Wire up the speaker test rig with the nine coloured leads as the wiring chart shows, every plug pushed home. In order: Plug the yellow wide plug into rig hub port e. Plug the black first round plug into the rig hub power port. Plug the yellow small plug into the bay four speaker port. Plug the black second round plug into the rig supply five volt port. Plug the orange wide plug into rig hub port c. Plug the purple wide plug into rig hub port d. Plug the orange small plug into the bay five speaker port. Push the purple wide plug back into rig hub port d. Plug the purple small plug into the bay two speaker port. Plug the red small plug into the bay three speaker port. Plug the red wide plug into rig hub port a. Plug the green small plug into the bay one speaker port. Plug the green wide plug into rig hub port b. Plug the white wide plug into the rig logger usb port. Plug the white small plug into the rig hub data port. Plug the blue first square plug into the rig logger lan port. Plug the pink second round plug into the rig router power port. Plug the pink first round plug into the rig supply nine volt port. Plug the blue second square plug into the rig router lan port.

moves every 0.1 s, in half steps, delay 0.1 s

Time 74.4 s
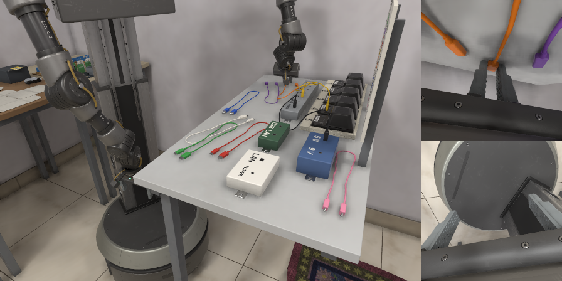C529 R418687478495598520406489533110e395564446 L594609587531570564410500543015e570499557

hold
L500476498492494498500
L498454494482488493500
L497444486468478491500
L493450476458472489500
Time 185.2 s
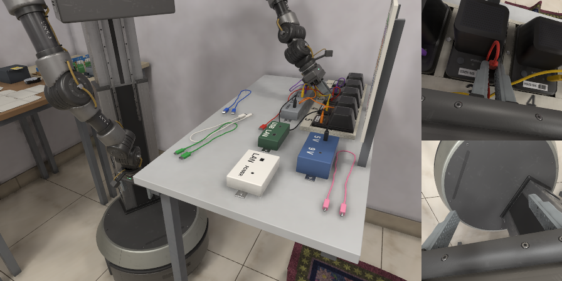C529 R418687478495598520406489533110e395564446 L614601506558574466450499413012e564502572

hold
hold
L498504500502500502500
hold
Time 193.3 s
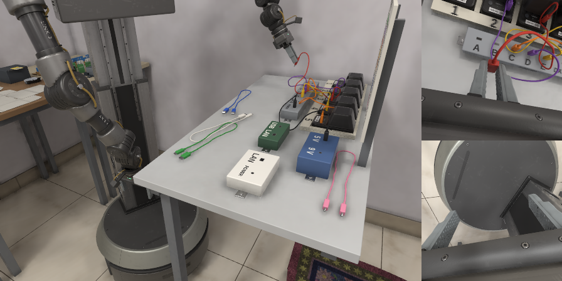C529 R418687478495598520406489533110e395564446 L594578556552580471453498412015e562457581

L584552493478506451500
L563562482479502461500
L539560477485498475500
L523548481490496488500
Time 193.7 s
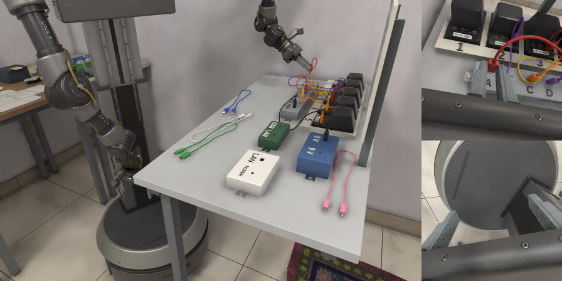C529 R418687478495598520406489533110e395564446 L611589556571556458449501414015e562489580

L508528486
hold
hold
hold
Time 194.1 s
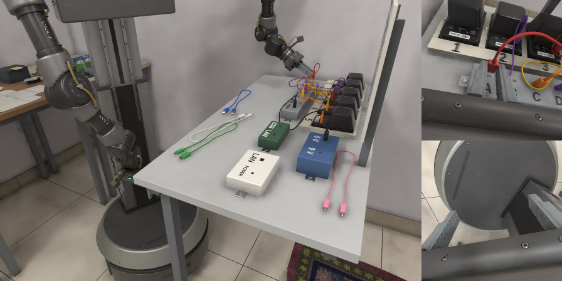C529 R418687478495598520406489533110e395564446 L612593554573554459450500413015e562494580

hold
L500502498
L498506498
L498508498500502500500
L498510498
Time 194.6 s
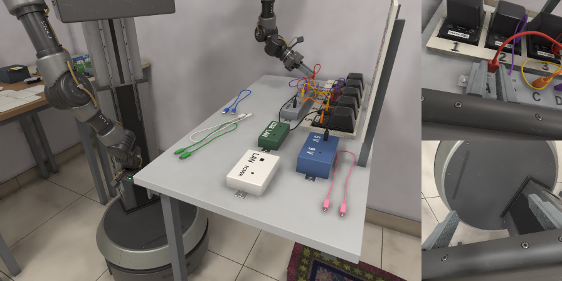C529 R418687478495598520406489533110e395564446 L612594554573554458450500413015e562494580

L500510500
L500512500
L500510500
L498512500
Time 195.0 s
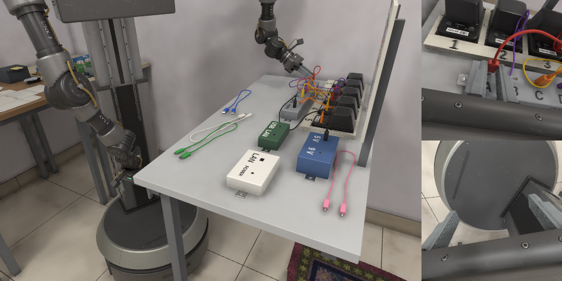C529 R418687478495598520406489533110e395564446 L612596554573554458450500414015e561497579

L498510500
L500512500
L500514500
L500516500500500502500
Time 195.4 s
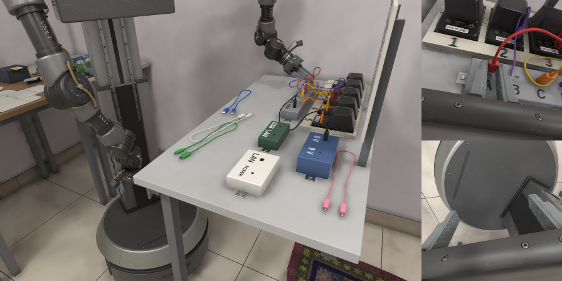C529 R418687478495598520406489533110e395564446 L611597554573553458450500414015e561499579

L500520498
L500522498
L500524498
L500526498
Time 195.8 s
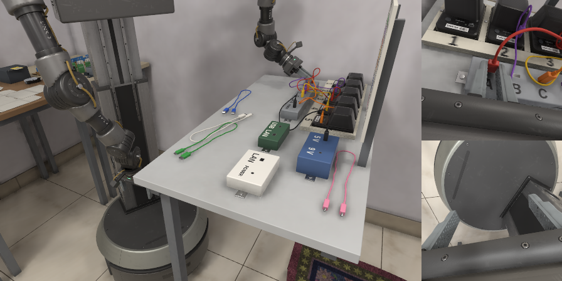C529 R418687478495598520406489533110e395564446 L611599554573553458450500413015e560501579

L502502500500500502500
hold
hold
hold
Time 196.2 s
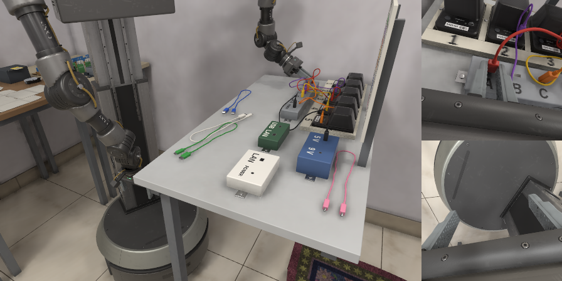C529 R418687478495598520406489533110e395564446 L611599554573553457450499413015e561501579

L502504498502500500500
hold
hold
L500502498500500502500
L500500498
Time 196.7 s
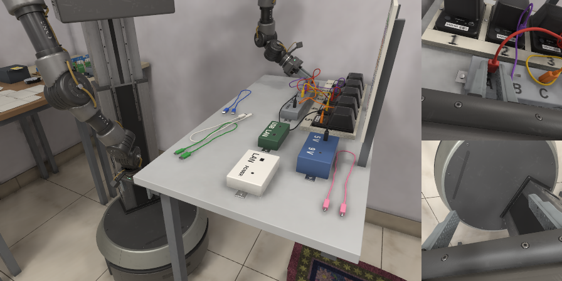C529 R418687478495598520406489533110e395564446 L611599554573554458450500413015e561500579

hold
hold
L500500498500500500510
hold
hold
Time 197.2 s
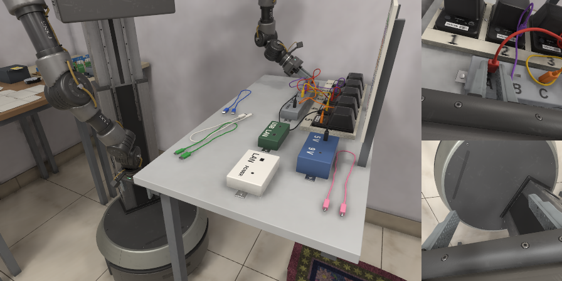C529 R418687478495598520406489533110e395564446 L611599554573554458450500413015e561500579

hold
L498494502
L490468506
L480438511500500502500
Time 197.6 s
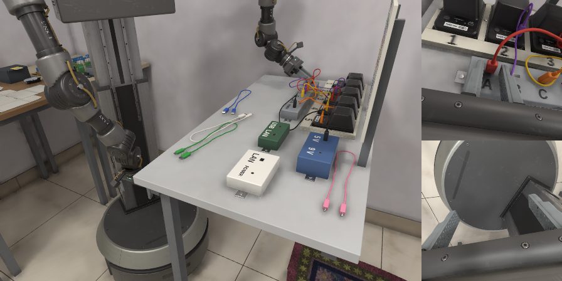C529 R418687478495598520406489533110e395564446 L611598553573554458450500413025e561498579

L466412511498494512500
L450402504497488524500
L433406484495482534500
L417424461493480542500
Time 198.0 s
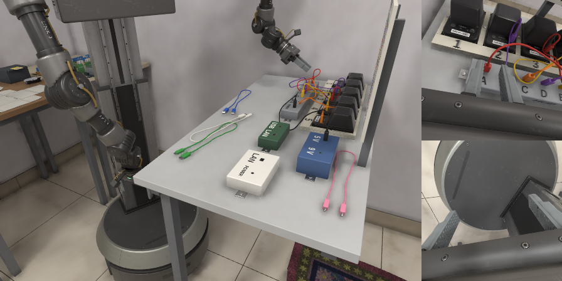C529 R418687478495598520406489533110e395564446 L604582555569561461455494411025e563475581

L406448439492480544500
L401468426492480544500
L401486416493480542500
L403496412495482538500
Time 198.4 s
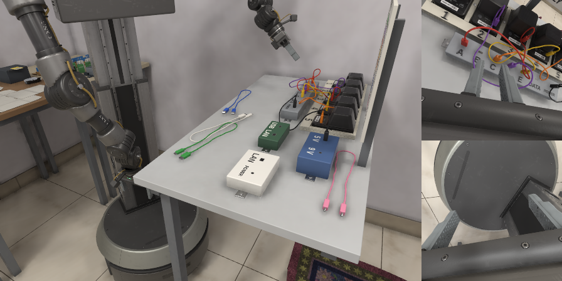C529 R418687478495598520406489533110e395564446 L588573545557575466470481407025e562460581

L405504409495484536500
L407508409495484534500
L407512405495484534500
L407514405495484532500
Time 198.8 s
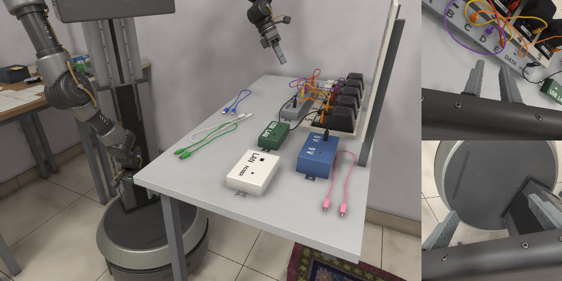C529 R418687478495598520406489533110e395564446 L568573526540586469489471405025e563461579

L413514411495486530500
L419514417497488528500
L423514419497488526500
L427514419497486526500e510650448
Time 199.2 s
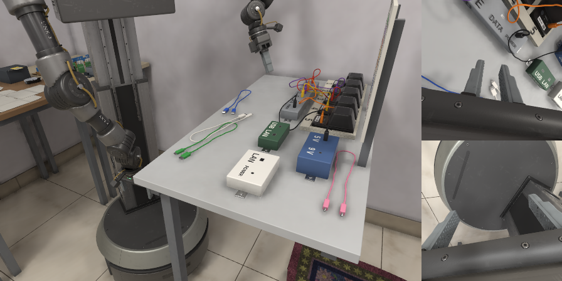C529 R418687478495598520406489533110e395564446 L551576508525592469504467406025e566481575

L425516415497486526500e511648416
L421518409497486526500e510636388
L415522405497486528500e505608370
L413522403499486528500e509576366
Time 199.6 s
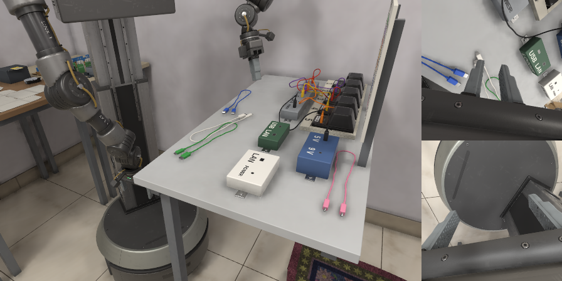C529 R418687478495598520406489533110e395564446 L536579491512594468519466408025e568506557

L415520403499486528500e507546368
L413520403497486528500e500532376
L413522405497486528500e492534392
L415522405495486530500e479540413
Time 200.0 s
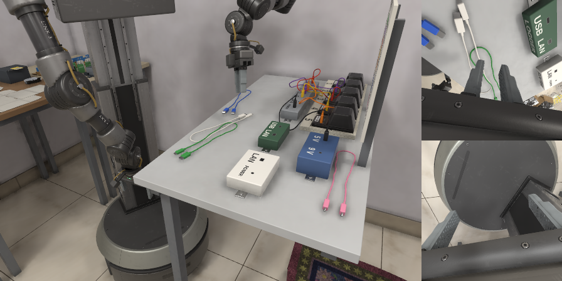C529 R418687478495598520406489533110e395564446 L519583472497594467534470411025e568515532

L415520405495484530500
L415520405495484532500
L415522403495484532500e454566450
L415524403495484534500e447568458
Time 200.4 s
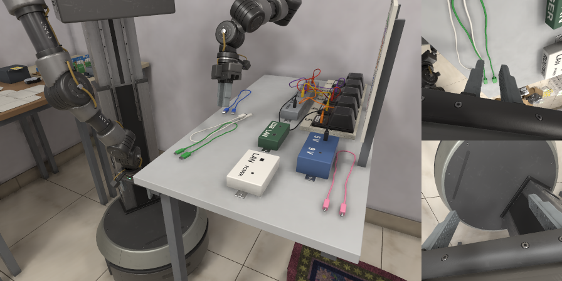C529 R418687478495598520406489533110e395564446 L503587453482591463549475416025e561525518

L415524405493482536500e447564466
L417526403493480540500
L423530409493478542500
L433534422492476546500
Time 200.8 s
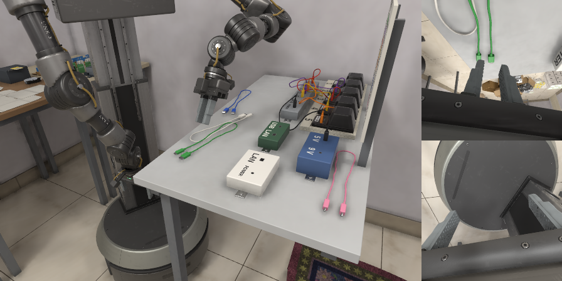C529 R418687478495598520406489533110e395564446 L487593434465583456563487424025e551537511

L450538442493478540500
L473542467493486526500
L491536486496492512500
L500522496
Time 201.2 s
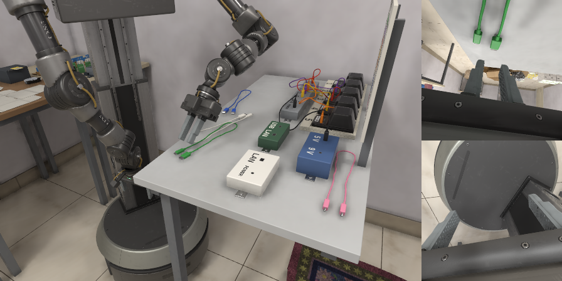C529 R418687478495598520406489533110e395564446 L478600424453572449573500432025e543546513

hold
hold
hold
hold
L500516502500500502503
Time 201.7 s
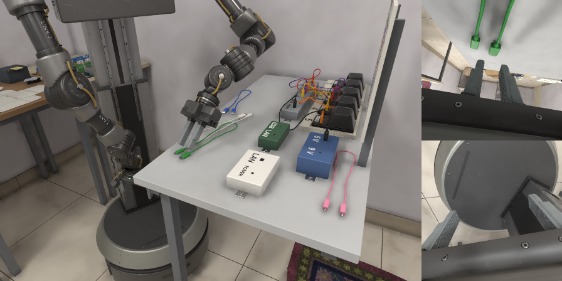C529 R418687478495598520406489533110e395564446 L478602423453571448574500433025e542546514

L498532500
L496538500
L498528500
L500518502
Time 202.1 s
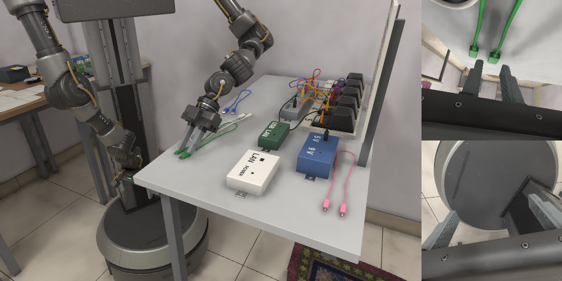C529 R418687478495598520406489533110e395564446 L478607423452570448574500433028e540548514

hold
hold
L500500500500500500472
hold
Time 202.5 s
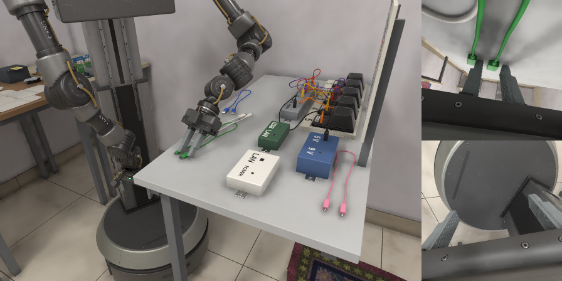C529 R418687478495598520406489533110e395564446 L478609423452570448574500433028e540548515

hold
hold
hold
hold
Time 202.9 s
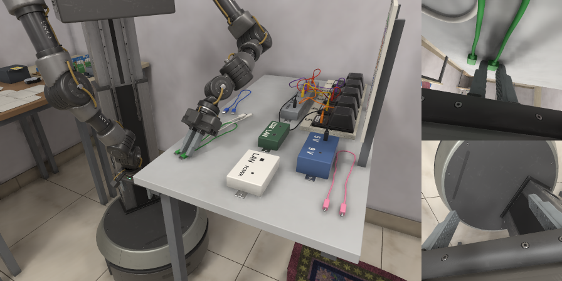C529 R418687478495598520406489533110e395564446 L478609423452570448574500433015e540548515

L520490493500490500500
L543482484500480500500
L561480476500470500500
L567486474500466500500
L569492474500464500500
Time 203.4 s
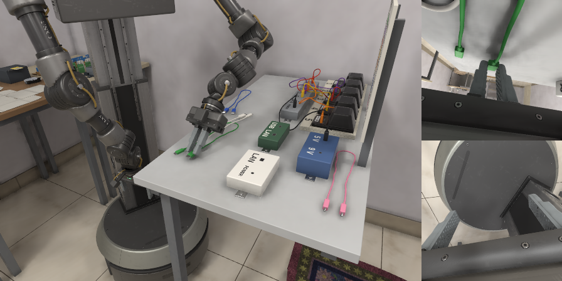C529 R418687478495598520406489533110e395564446 L486606420460571441583501444015e541548518

L571496475500466500500
L571502477500466500500
L569506476500466500500
L559512480500470498500
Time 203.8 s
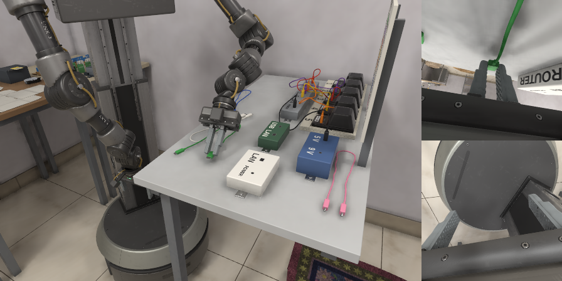C529 R418687478495598520406489533110e395564446 L500605416474571434594501465015e542548520

L543516486500478498510
L522512493500488500509
hold
L502500500
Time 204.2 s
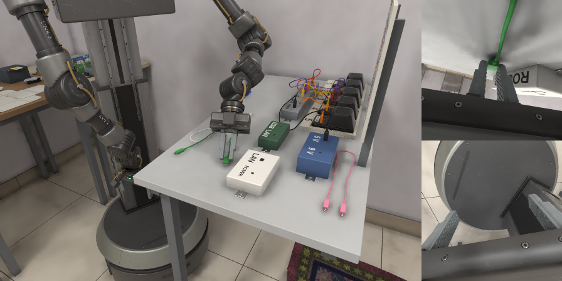C529 R418687478495598520406489533110e395564446 L508608413483571431597501477025e540549521

L500498500e506496498
L500484500e510492498
L500468500e514488499
L500464500e512488500
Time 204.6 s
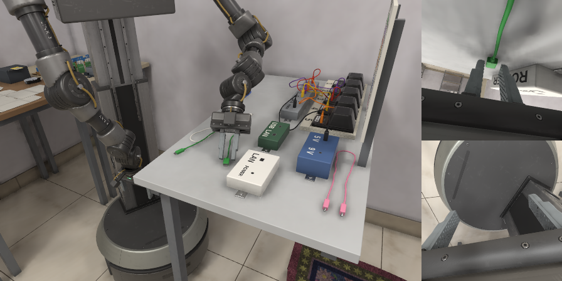C529 R418687478495598520406489533110e395564446 L508606413484571431597501478024e542548521

L500468500e512490500
Le506494500
L500492500
hold
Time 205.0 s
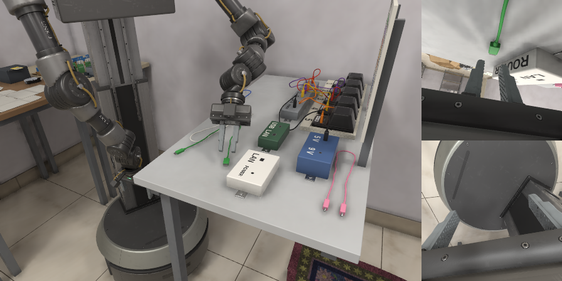C529 R418687478495598520406489533110e395564447 L508601413484571431597501478024e543546521

hold
hold
L502478510506506494488
L503456524514514491500
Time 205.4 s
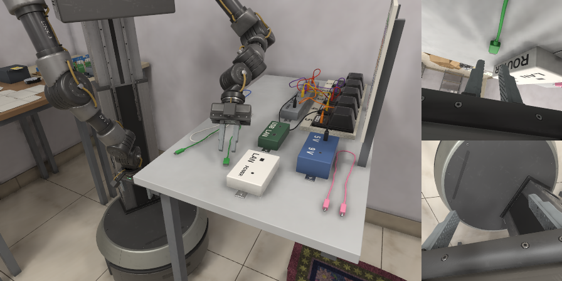C529 R418687478495598520406489533110e395564447 L508601413483571431597501477024e543546521

L512444554523524485500
L521452587531532481500
L530460611533532477500
L532464617531530479500
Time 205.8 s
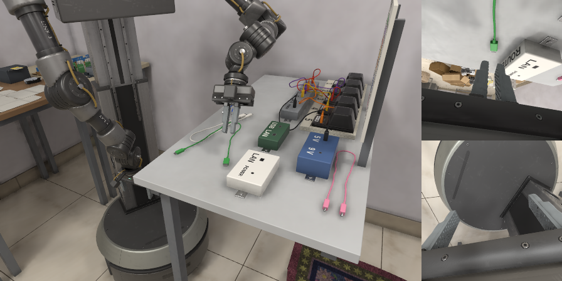C529 R418687478495598520406489533110e395564447 L511590428482584449591494459012e555534518

L534468621529528481500e556428512
L532470619527526483500e556416510
L532474621529526483500e558404510
L534476621529528483500e552400508
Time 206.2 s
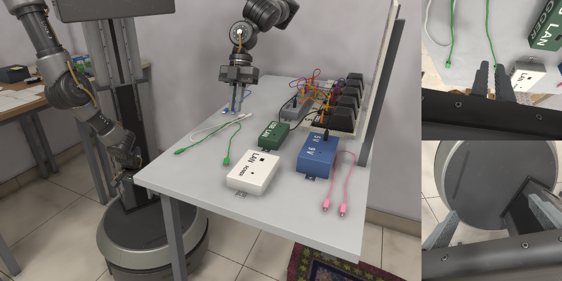C529 R418687478495598520406489533110e395564446 L516585448485592465583492444012e563524520

L536486623531528483500e542406505
L534500623531528481500e532420501
L530530611531530481500e514446487
L525560591531530481500e505474472
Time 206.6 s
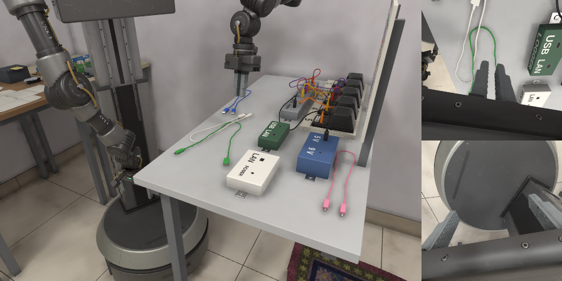C529 R418687478495598520406489533110e395564446 L523584474493599488568496427012e572503522

L516584559524522487500e493500462
L509590530514512491500e487522470
L504578512506506496500
L500558506
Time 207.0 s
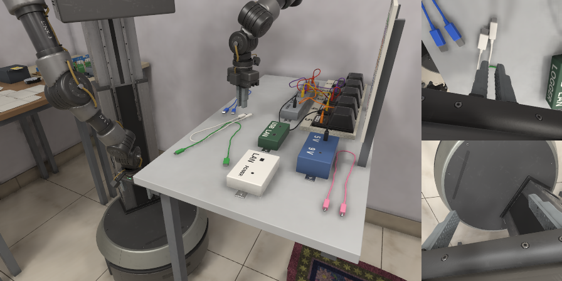C529 R418687478495598520406489533110e395564447 L525600482499600500559500420012e570506517

L500532502
hold
L500500498
hold
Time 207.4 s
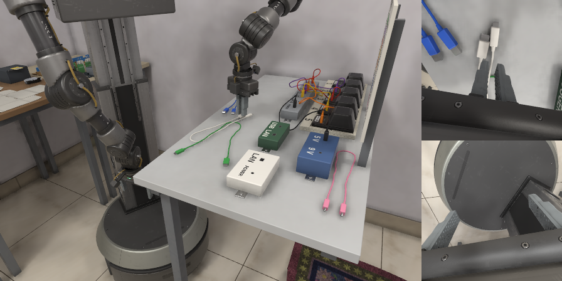C529 R418687478495598520406489533110e395564447 L525605483499600500559500419012e569509517

hold
hold
L492512496500500498500
L486522492
L486530492
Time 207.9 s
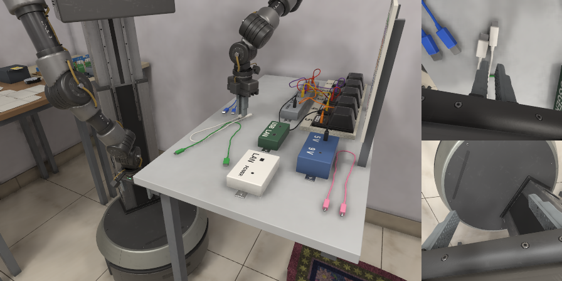C529 R418687478495598520406489533110e395564447 L525606482500600500559500419012e568511515

L494526496
L500518502
L500506502
hold
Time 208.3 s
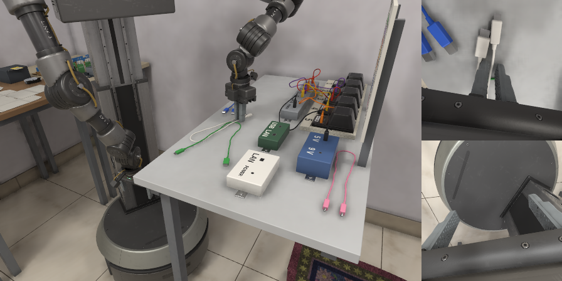C529 R418687478495598520406489533110e395564447 L524610481500600500559500419012e567513515

L498500500500500498488
L500500498
hold
hold
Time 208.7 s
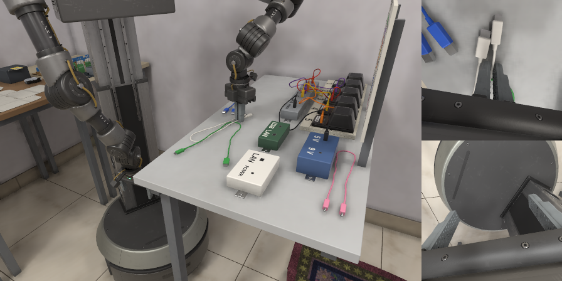C529 R418687478495598520406489533110e395564447 L524610481501600500559500419003e567513515

hold
hold
hold
L498472496
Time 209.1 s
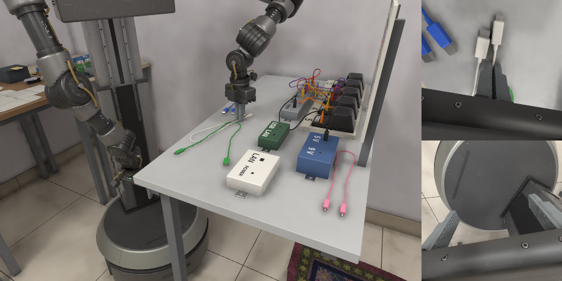C529 R418687478495598520406489533110e395564447 L524610481501600500559499419003e567513514

L498446490500504502500
L497436480500512502500
L493446476502524502500
L491464476502532500500
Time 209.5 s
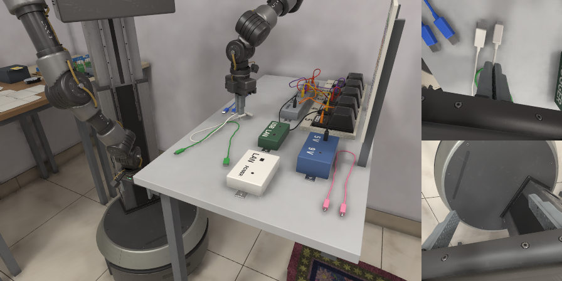C529 R418687478495598520406489533110e395564447 L523600478500600500553500415003e569508511

L493478478502538500500
L493488484500540500500e497488474
L493492486500540500500
L492494488500540500500
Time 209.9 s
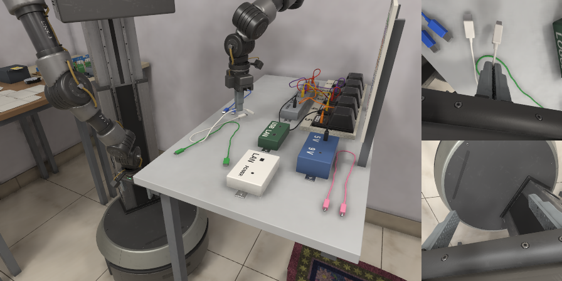C529 R418687478495598520406489533110e395564446 L522597474500600500529500404003e568505506

L493494486500540500500
L495494486500540500500e497486478
L495494486500540500500e497476470
L495496486500540500500e499478474
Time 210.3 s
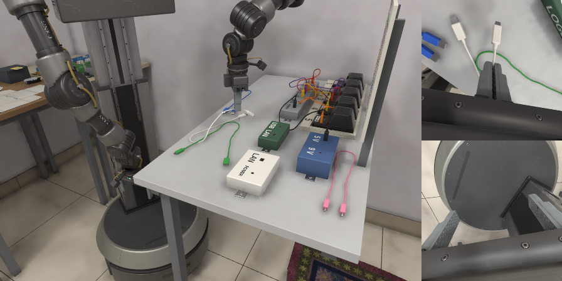C529 R418687478495598520406489533110e395564446 L520596471500600500502500400003e567503501

L493496486500540500500
L491496486500540500500
L493496486500540500500
L493498486500540500500
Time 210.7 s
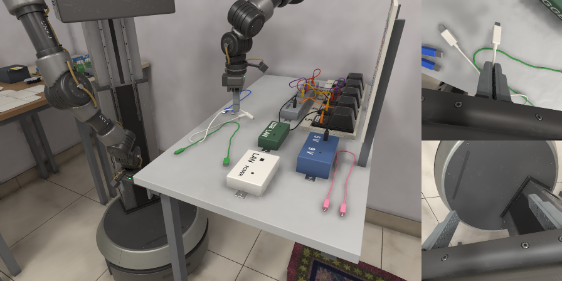C529 R418687478495598520406489533110e395564446 L519595469500600501474500403003e566501497

L491498484500540500500
L491498484498540500500
L491498484498542500500
L491498484500540500500
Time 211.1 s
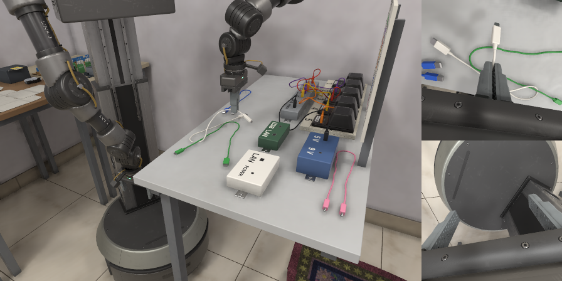C529 R418687478495598520406489533110e395564446 L517595466500600500449500414003e565501494

L491498484500540500500
L491498484500540500500
L491500484500540500500
L489500484500540500500e491492478
